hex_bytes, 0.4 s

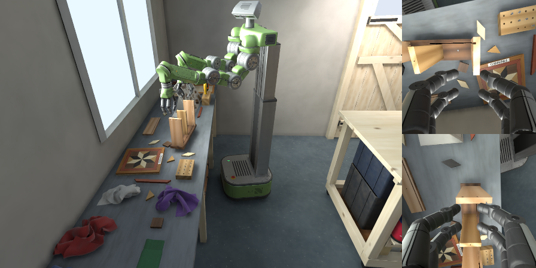R -136 615 1579, 0 100 0, 97 0 -23, 26, tips 18 -21 146, 18 21 147, -18 21 146, -18 -21 146. L -224 618 1342, 0 100 0, -30 0 -96, 34, tips 18 25 146, 18 -25 146, -18 -25 147, -18 25 146. Base. Camera 1729, -2 51 86, 100 5 0

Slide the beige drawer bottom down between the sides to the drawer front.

8087FD7FD800800800CB78008008008008008008008008008008008007FC7F77FA800800800B9C8008008008008008008008008008008008007575D9843
